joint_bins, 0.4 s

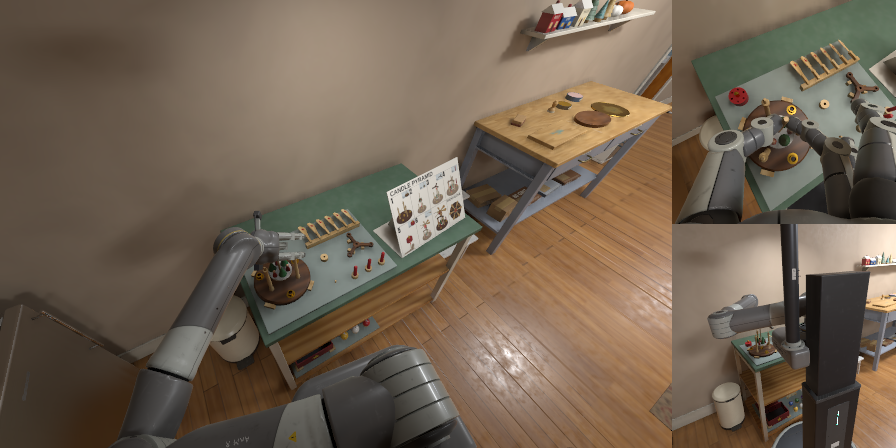R joints -89 95 -89 122 83 61 62, 617 128 239, 58 -29 -76, -39 -92 5, 2, tips 0 -14 176, 30 96 176, 0 12 178, -30 96 176. Torso joints 845. Base. Camera 15 129 953, 64 -24 -73, -35 -94 0

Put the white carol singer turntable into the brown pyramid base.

128 129 129 128 129 128 128 0 128 128 128 128 128 128 128 128 128 128 128 128 128 128 128 128
